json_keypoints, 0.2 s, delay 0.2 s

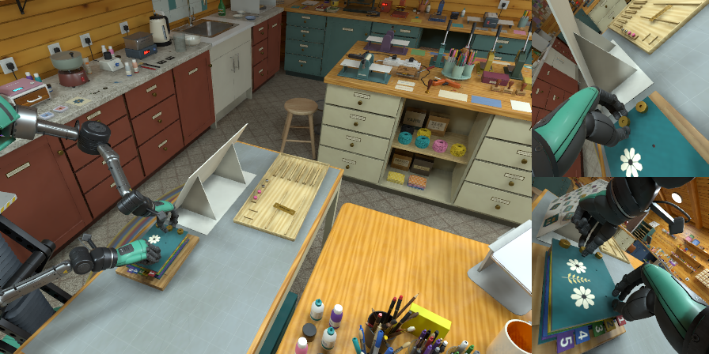R 518 75 81, 32 28 -91, 66 62 42, 3, tips 16 38 124, 23 56 126, 6 56 126, -10 40 66, -21 39 60. L 512 226 79, 0 1 -100, -32 -95 -1, 18, tips 15 -31 125, 24 -63 125, 7 -64 125, -10 -40 66, -21 -39 60. Base. Camera 988 -568 977, -12 78 -61, 99 16 1
{"right": {"points": [479.1, 41.1, 189.9, 510.1, 67.5, 76.5, 525.1, 81.5, 86.1], "thumb": [15.7, 38.3, 123.6], "index": [23.4, 55.8, 125.5], "middle": [6.2, 56.2, 125.6], "ring": [-9.9, 40.3, 66.1], "little": [-21.2, 39.2, 59.9]}, "left": {"points": [511.6, 224.7, 199.2, 506.1, 207.8, 79.0, 518.1, 243.3, 79.3], "thumb": [15.1, -30.9, 124.6], "index": [24.1, -62.9, 125.5], "middle": [6.7, -63.8, 124.9], "ring": [-9.7, -40.0, 65.9], "little": [-21.1, -39.1, 59.6]}, "base": [0.0, 0.0, 0.000]}

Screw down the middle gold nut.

{"right": {"points": [479.2, 41.0, 182.2, 505.0, 62.1, 65.5, 529.2, 84.9, 80.6], "thumb": [13.7, 25.2, 126.6], "index": [23.4, 55.1, 125.5], "middle": [6.2, 55.5, 125.5], "ring": [-10.0, 40.6, 65.7], "little": [-21.3, 39.3, 59.5]}, "left": {"points": [513.5, 225.5, 198.1, 504.2, 213.3, 77.9, 523.6, 240.2, 78.2], "thumb": [15.1, -31.9, 123.4], "index": [23.8, -59.9, 125.2], "middle": [6.7, -58.3, 125.5], "ring": [-9.7, -40.4, 65.1], "little": [-20.8, -39.1, 59.8]}}
